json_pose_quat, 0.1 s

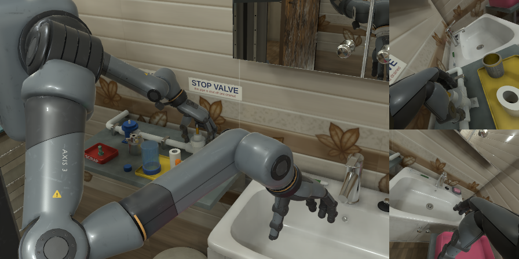R 389 -425 216, 0 1 -100, 100 0 0, 96, tips 17 -13 122, 29 106 123, 6 107 125, -18 107 121. L 568 183 67, 0 1 -100, -73 68 1, 54, tips 17 -11 124, 27 -82 125, 6 -82 124, -13 -41 62. Base. Camera -158 -917 819, 48 74 -48, 82 -56 -5
{"right": {"position": [0.389, -0.425, 0.216], "rotation": [0.002, -0.707, -0.707, -0.005], "gripper": 0.096, "thumb": [0.017, -0.013, 0.122], "index": [0.029, 0.106, 0.123], "middle": [0.006, 0.107, 0.125], "ring": [-0.018, 0.107, 0.121]}, "left": {"position": [0.568, 0.183, 0.067], "rotation": [0.001, -0.398, 0.918, 0.003], "gripper": 0.054, "thumb": [0.017, -0.011, 0.124], "index": [0.027, -0.082, 0.125], "middle": [0.006, -0.082, 0.124], "ring": [-0.013, -0.041, 0.062]}, "base": [0.000, 0.000, 0.000]}

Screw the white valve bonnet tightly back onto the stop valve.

{"right": {"position": [0.390, -0.425, 0.216]}, "left": {"position": [0.568, 0.182, 0.066], "rotation": [0.004, -0.535, 0.845, 0.002], "gripper": 0.055, "index": [0.027, -0.083, 0.125], "ring": [-0.013, -0.040, 0.066]}}
